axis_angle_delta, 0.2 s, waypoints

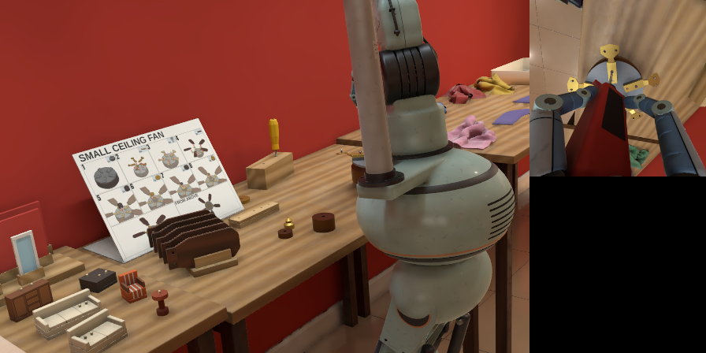R 282 -287 253, 2 -5 -100, 97 -24 3, 30, tips 0 -40 145, 10 11 144, -9 10 142. Base. Camera -743 1194 617, 68 -68 -29, -73 -68 -11

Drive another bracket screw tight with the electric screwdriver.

position: 0.0 0.0 -0.4; rotation: -0.63 0.53 -0.57 0.1; gripper: 1.6; thumb: 0.0 4.4 -2.3; index: -2.1 -3.1 -2.7; middle: 0.9 -2.9 -1.5
base: -0.1 0.0 0.0
